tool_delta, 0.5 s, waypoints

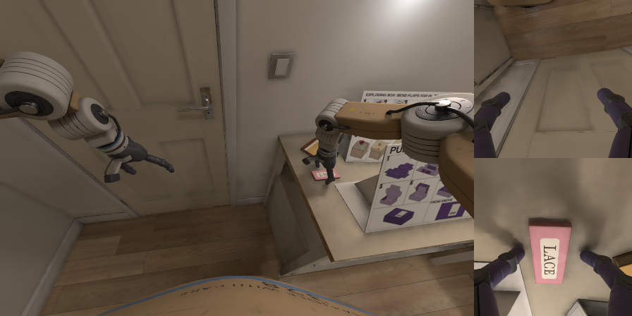R 364 548 393, 29 96 4, -12 0 99, 69, tips 0 -44 146, 0 42 146. L -273 407 301, 9 97 21, -100 9 0, 110, tips 0 64 146, 0 -63 147. Base. Head 0 49. Camera 1364, 0 75 66, 100 0 0

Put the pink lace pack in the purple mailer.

R501500501500500500465t500521500i500483501 L500500500500500500501t500500500i500500500 B500500500
